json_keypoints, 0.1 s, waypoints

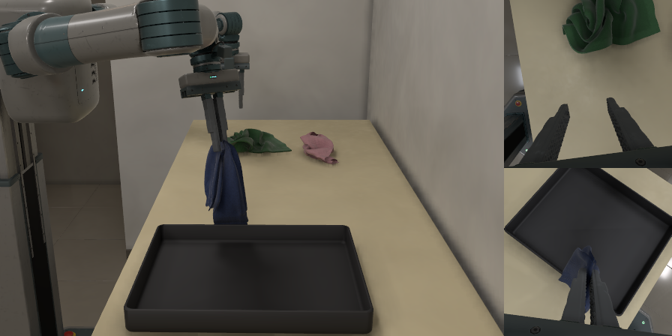R 481 -225 259, 17 -30 -94, -88 -47 -1, 7. L 462 420 205, 0 0 -100, 100 8 0, 60. Base. Camera 586 -1516 653, -3 94 -33, 100 3 -1
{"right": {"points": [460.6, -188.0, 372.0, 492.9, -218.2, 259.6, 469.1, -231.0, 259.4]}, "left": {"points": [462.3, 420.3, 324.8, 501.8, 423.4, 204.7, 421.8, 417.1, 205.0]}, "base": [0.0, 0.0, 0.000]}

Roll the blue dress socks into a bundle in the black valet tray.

{"right": {"points": [468.0, -227.5, 378.4, 497.0, -260.7, 266.1, 474.0, -270.9, 266.0]}, "left": {"points": [462.0, 419.8, 325.1, 501.9, 423.2, 205.1, 421.8, 417.4, 205.1]}, "base": [-0.2, 0.4, 0.000]}
